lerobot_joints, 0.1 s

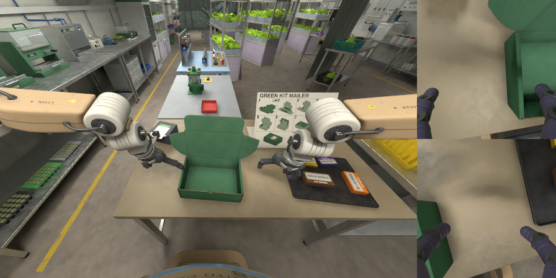R joints 104 36 -112 118 -72 -14 -77, 404 -261 125, 27 -4 -96, -38 -92 -7, 95, tips 0 -57 146, 0 54 147. L joints 102 29 -108 111 -66 -10 -104, 422 177 129, 26 -11 -96, -9 -99 8, 126, tips 0 74 146, 0 -74 147. Torso joints 523. Base. Head 0 44. Camera 103 0 596, 72 0 -70, 0 -100 0
{"right_j1.pos": 104.0, "right_j2.pos": 36.3, "right_j3.pos": -112.5, "right_j4.pos": 118.3, "right_j5.pos": -71.8, "right_j6.pos": -13.9, "right_j7.pos": -76.6, "right_grip.pos": 75, "right_thumb_x.pos": 0.0, "right_thumb_y.pos": -57.3, "right_thumb_z.pos": 146.1, "right_index_x.pos": 0.0, "right_index_y.pos": 54.3, "right_index_z.pos": 146.8, "left_j1.pos": 101.7, "left_j2.pos": 28.6, "left_j3.pos": -108.4, "left_j4.pos": 111.0, "left_j5.pos": -65.8, "left_j6.pos": -10.4, "left_j7.pos": -103.8, "left_grip.pos": 100, "left_thumb_x.pos": 0.0, "left_thumb_y.pos": 74.4, "left_thumb_z.pos": 145.7, "left_index_x.pos": 0.0, "left_index_y.pos": -74.3, "left_index_z.pos": 146.5, "t1.pos": 522.9, "forward.pos": 0.0, "left.pos": 0.0, "turn_left.pos": 0.0, "pan.pos": 0.0, "tilt.pos": 44.1}

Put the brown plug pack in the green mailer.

{"right_j1.pos": 105.8, "right_j2.pos": 37.8, "right_j3.pos": -116.2, "right_j4.pos": 116.6, "right_j5.pos": -71.6, "right_j6.pos": -13.0, "right_j7.pos": -70.5, "right_grip.pos": 68, "right_thumb_x.pos": 0.0, "right_thumb_y.pos": -50.9, "right_thumb_z.pos": 146.1, "right_index_x.pos": 0.0, "right_index_y.pos": 50.1, "right_index_z.pos": 147.0, "left_j1.pos": 101.6, "left_j2.pos": 28.6, "left_j3.pos": -108.5, "left_j4.pos": 111.0, "left_j5.pos": -65.7, "left_j6.pos": -10.4, "left_j7.pos": -103.8, "left_grip.pos": 100, "left_thumb_x.pos": 0.0, "left_thumb_y.pos": 74.3, "left_thumb_z.pos": 145.7, "left_index_x.pos": 0.0, "left_index_y.pos": -74.3, "left_index_z.pos": 146.2, "t1.pos": 523.0, "forward.pos": 0.2, "left.pos": -0.1, "turn_left.pos": 0.0, "pan.pos": -0.1, "tilt.pos": 44.0}
